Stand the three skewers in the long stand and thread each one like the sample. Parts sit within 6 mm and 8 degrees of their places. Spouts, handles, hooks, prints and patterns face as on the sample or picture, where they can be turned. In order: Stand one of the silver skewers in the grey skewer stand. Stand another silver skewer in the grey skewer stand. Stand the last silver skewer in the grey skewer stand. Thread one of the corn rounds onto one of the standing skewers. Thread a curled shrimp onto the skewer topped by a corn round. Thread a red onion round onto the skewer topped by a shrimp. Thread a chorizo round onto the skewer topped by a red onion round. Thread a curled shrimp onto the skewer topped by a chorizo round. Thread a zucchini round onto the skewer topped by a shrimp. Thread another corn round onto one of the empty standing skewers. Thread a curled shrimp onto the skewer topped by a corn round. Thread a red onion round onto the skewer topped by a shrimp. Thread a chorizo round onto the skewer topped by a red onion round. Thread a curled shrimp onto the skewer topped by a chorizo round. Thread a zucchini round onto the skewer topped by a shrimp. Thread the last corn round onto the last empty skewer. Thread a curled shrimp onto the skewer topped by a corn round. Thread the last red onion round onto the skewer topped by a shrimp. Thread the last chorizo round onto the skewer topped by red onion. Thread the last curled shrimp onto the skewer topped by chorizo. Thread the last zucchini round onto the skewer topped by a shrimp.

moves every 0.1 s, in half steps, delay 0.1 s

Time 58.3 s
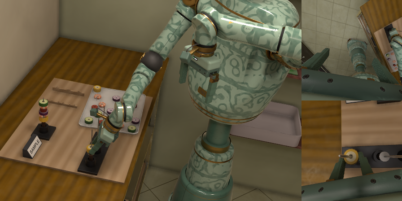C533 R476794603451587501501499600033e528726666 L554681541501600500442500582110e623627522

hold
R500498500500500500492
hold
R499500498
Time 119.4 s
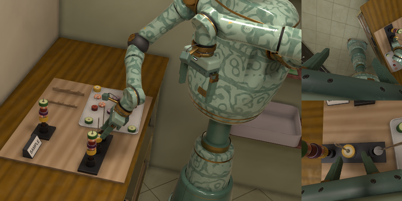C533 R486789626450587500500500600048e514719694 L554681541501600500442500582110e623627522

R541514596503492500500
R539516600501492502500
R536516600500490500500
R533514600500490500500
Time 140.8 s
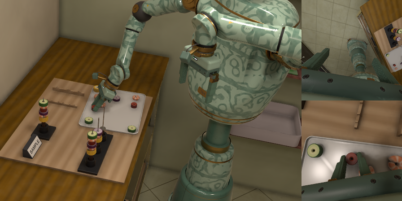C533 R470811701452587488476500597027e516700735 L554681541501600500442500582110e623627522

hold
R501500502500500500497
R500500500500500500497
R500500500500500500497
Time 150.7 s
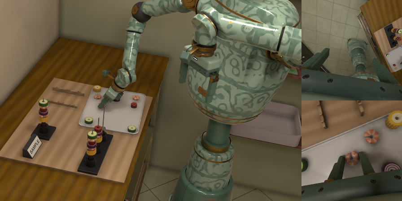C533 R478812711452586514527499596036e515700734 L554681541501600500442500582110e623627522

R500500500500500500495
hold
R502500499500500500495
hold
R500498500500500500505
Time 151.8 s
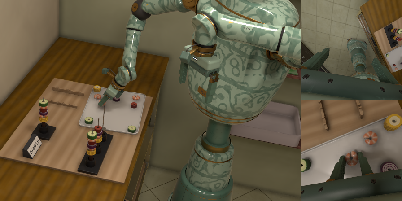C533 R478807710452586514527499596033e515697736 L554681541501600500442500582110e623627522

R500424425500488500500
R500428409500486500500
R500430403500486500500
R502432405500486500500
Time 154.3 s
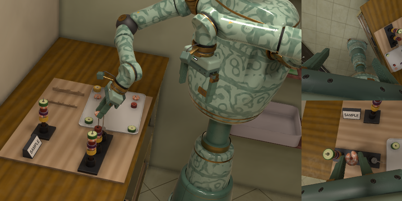C533 R479766623451587493484499599033e500702696 L554681541501600500442500582110e623627522

R500524503500500503500
R501534502
R503548500
R501556502
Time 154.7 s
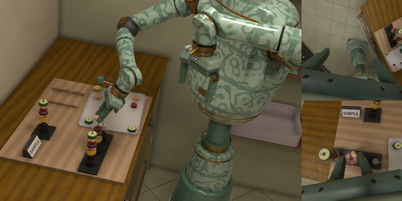C533 R479772623450586493484499599033e501704696 L554681541501600500442500582110e623627522

R500552503
R500536503
R501518502
hold
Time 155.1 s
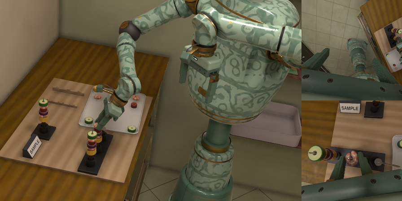C533 R479780623450586493484499599033e503707694 L554681541501600500442500582110e623627522

hold
hold
hold
R500502503500500497516
hold
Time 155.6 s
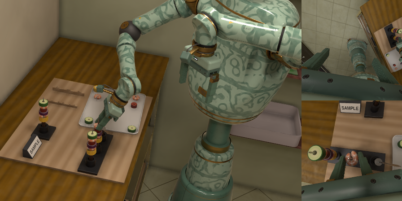C533 R479780623450586493484499599033e503707694 L554681541501600500442500582110e623627522

hold
hold
R503496500
R510484502
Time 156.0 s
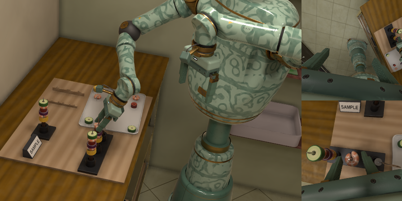C533 R479781624451587493484499599049e503707694 L554681541501600500442500582110e623627522

R519468505
R537452513500498500500
R552446525500496500500
R558472551500494500500
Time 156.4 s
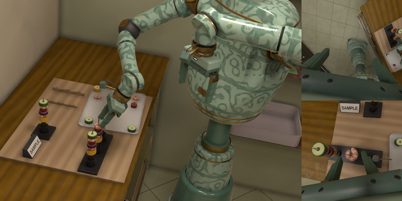C533 R483774625451587492484499599049e503706697 L554681541501600500442500582110e623627522

R556510576500492500497e507492565
R540538589500490500500
R521552591500490500500
R495556588500490500500
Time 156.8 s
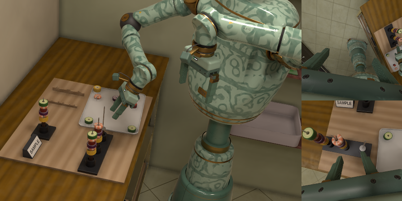C533 R494774638451587490478499598046e504704710 L554681541501600500442500582110e623627522

R470556582502488499500
R445552574502488499500
R430546566500490500500
R423542561500490500500
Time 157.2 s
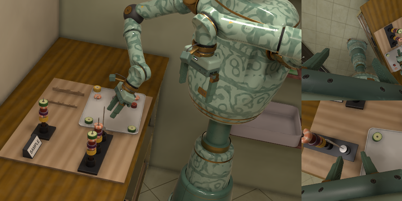C533 R489786656452587486470499595046e506699723 L554681541501600500442500582110e623627522

R422542560500490500500
R425548560500490500500
R435550557500490500500
R458544543500492500500
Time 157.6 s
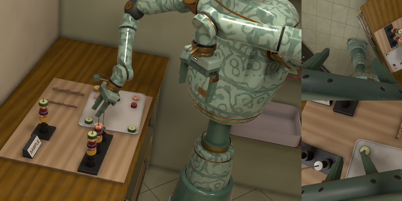C533 R472796669453587483463499593046e507696727 L554681541501600500442500582110e623627522

R479534528500494500500
R495518512
hold
hold
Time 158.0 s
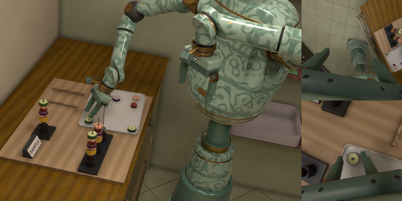C533 R466803676454587481459499591046e507698726 L554681541501600500442500582110e623627522

hold
R500508500
R500518500
R501530502499500498500
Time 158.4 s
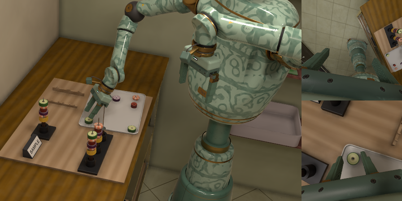C533 R466804676454587481459499591046e507698725 L554681541501600500442500582110e623627522

R503538500
R503532500
R502520499498500501494
R501510502
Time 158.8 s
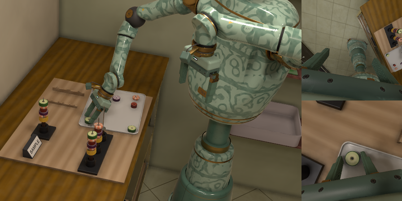C533 R466811676455587480459500591046e509703722 L554681541501600500442500582110e623627522

R500504500500500500500
R498500501500500500494
R500500500
R500500500500500500494
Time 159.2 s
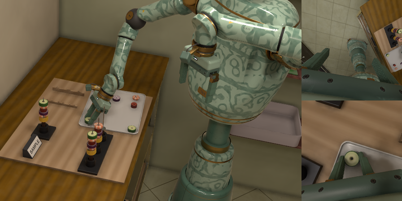C533 R466812676455587480459500591035e509704721 L554681541501600500442500582110e623627522

hold
hold
hold
R501480502500500500494
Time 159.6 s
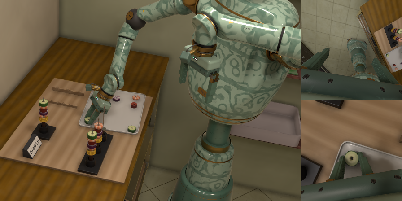C533 R466812676455587480459500591033e509704721 L554681541501600500442500582110e623627522

R503458497
R505434481500504500500
R509420464500506500500
R515412446500508500500
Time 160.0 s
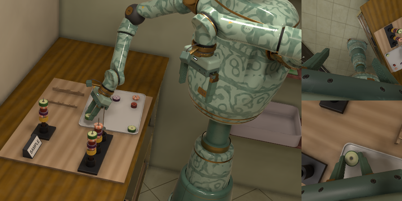C533 R467804674454587480460500592033e508699725 L554681541501600500442500582110e623627522

R517412433500510500500
R518412428500512500500e479478481
R518414428500512500500
R518414428500512500500
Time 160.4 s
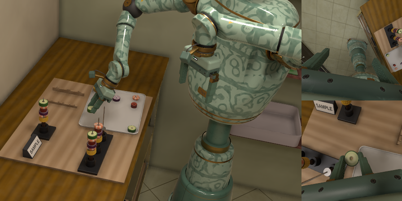C533 R470786661453587483467500594033e504692725 L554681541501600500442500582110e623627522

R518418428502512499500
R520424421502512499500
R521436412500512500500
R523462403500512500500
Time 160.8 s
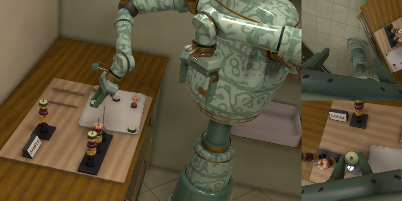C533 R474769646452587488475500597033e500691717 L554681541501600500442500582110e623627522

R525486401500512500500
R520500421500510500500
R513504447498506501500
R508504475
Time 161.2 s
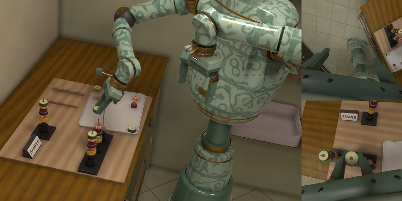C533 R478764626452587492483499599033e497696699 L554681541501600500442500582110e623627522

hold
hold
hold
hold
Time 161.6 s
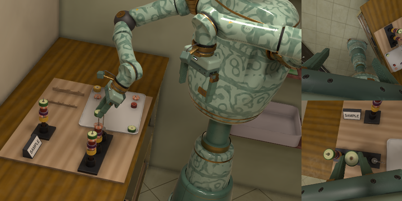C533 R479765623451587492484500599033e497698696 L554681541501600500442500582110e623627522

hold
R500508503
R500516503503500500500
R501522502
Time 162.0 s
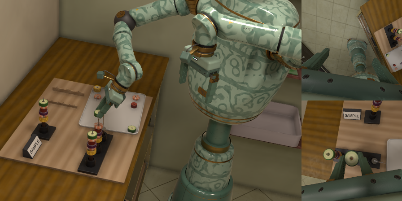C533 R479765623451587492484500599033e498698696 L554681541501600500442500582110e623627522

R503524500
R502532499
R500536500
R501542502
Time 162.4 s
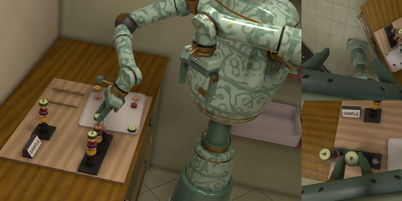C533 R479771623451587493484499599033e499700694 L554681541501600500442500582110e623627522

R500538503
R501524502
hold
hold
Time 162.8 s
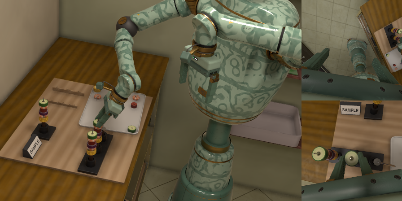C533 R479777623451587493484499599033e500703693 L554681541501600500442500582110e623627522

hold
R500504503
R500502503499500498516
hold
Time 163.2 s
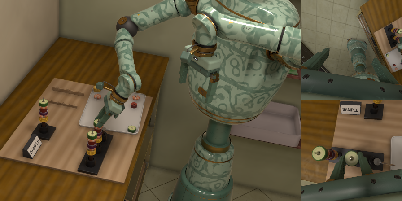C533 R479777623451587493484499599033e500703693 L554681541501600500442500582110e623627522

hold
hold
R503496500
R511482501
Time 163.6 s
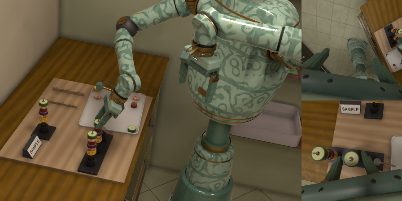C533 R479777623451587493484500599049e500703694 L554681541501600500442500582110e623627522

R519466505
R534450519500502500500e490480516
R546448537500506500500
R547474565502508499500
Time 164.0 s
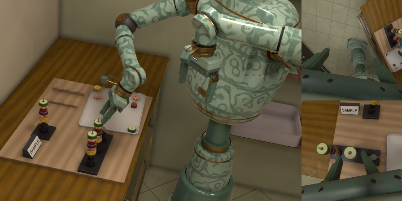C533 R485769626451587493485500599049e499700696 L554681541501600500442500582110e623627522

R540506592502512499496
R524528607501514502500
R508536610501514502500
R493536610502514499500
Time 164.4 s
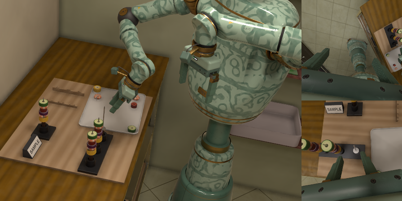C533 R492771645450587497493499600045e501699709 L554681541501600500442500582110e623627522

R484532609502514499500
R477528610500512500500
R473526608500512500500
R472526610500514500500
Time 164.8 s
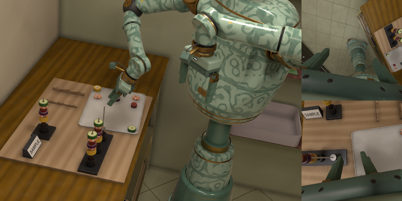C533 R488777668450587502503499600045e505694726 L554681541501600500442500582110e623627522

R473528608500514500500
R473528608500512500500
R475526607500512500500
R473526608500514500500
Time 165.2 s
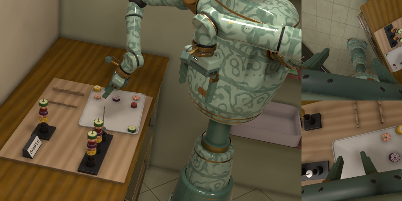C533 R482783691451587507513499599045e510686737 L554681541501600500442500582110e623627522

R473526608500514500500
R473526608500512500500
R475526607500512500500
R473526608501514502500
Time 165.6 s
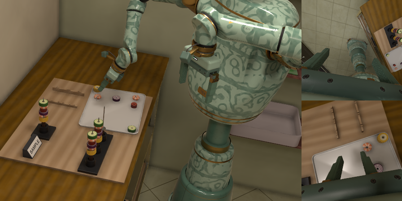C533 R476789714452587511522499598045e514681744 L554681541501600500442500582110e623627522

R475528607503514500500
R476534606502514499500
R478538596500512500500
R486538571500510500500e494524487
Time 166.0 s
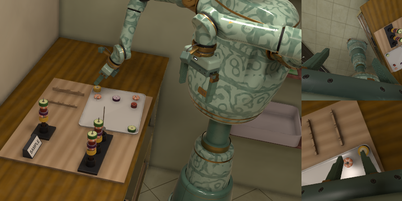C533 R471795737453587517532499595045e516681745 L554681541501600500442500582110e623627522

R493532542500508500500
R496518517
hold
hold
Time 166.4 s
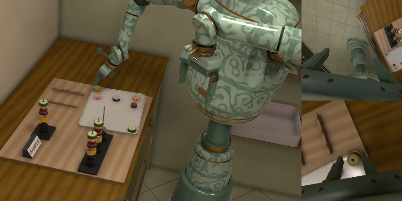C533 R469801745454587519536499593045e515685743 L554681541501600500442500582110e623627522

hold
R501508502
R500518500
R502530499
R502538499
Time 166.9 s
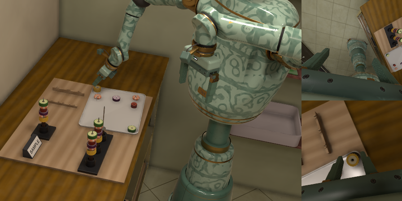C533 R469803745454587519536499593045e515687742 L554681541501600500442500582110e623627522

R502534499
R502522499500500500492
hold
R500504500500500500492
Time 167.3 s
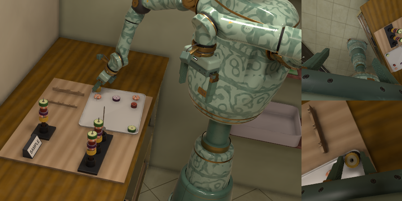C533 R469810745454587519536499593036e515693739 L554681541501600500442500582110e623627522

hold
R500500500500500500492
hold
R500500500500500500492
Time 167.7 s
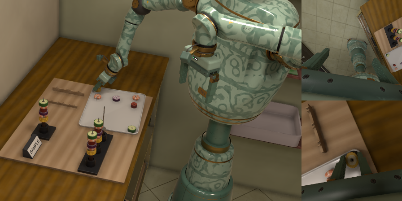C533 R469810745454587519536499593030e515694738 L554681541501600500442500582110e623627522

R500496500
R500482500
R502462496500498500492
R504444471500496500500
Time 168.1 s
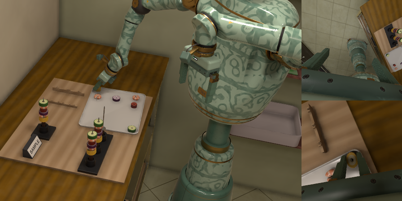C533 R469809745454587519536499593026e515692739 L554681541501600500442500582110e623627522

R507436442500492500492
R512440417500488500500
R515446402500484500500
R514450395500484500500
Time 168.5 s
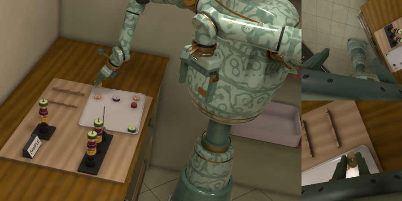C533 R471797734453587516531499595025e514682744 L554681541501600500442500582110e623627522

R514452395500484500500
R514454395500484500500
R514452395498484501500
R514452395498484501500
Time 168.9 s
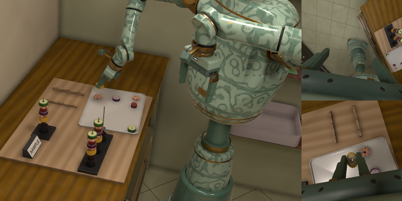C533 R474786712451587511519498598025e513679744 L554681541501600500442500582110e623627522

R512452396500484500500
R514452395499484498500
R515452396499484498500
R515454396500484500500
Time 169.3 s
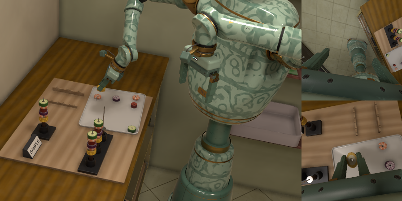C533 R477776690451587505508499600025e510681740 L554681541501600500442500582110e623627522

R514452398500486500500e470516455
R514452398500486500500e468514449
R515454396500484500500
R515468393500484500500
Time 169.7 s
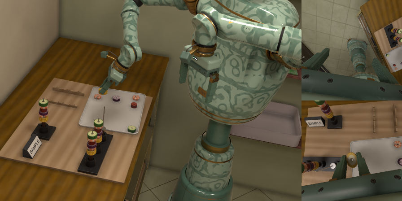C533 R480766668451587499497499600025e505684731 L554681541501600500442500582110e623627522

R515486396498484501500
R512500417498488501500
R508508447500492500500
R504508473
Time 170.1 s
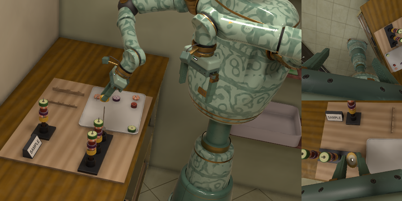C533 R482763647451587494486499599025e499690717 L554681541501600500442500582110e623627522

hold
hold
hold
hold
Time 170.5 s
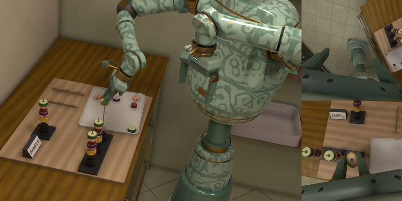C533 R483764644451587493484499599025e499692714 L554681541501600500442500582110e623627522

hold
R501500502
hold
hold
R501498502
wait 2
R500508500
R500518500
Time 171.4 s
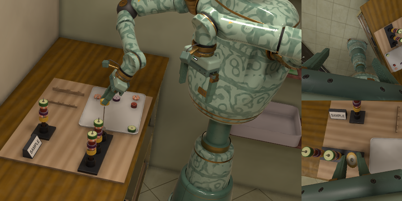C533 R483764644451587493484499599025e499692714 L554681541501600500442500582110e623627522

R501526502
R501528502498498501500
R501532502
R501542502
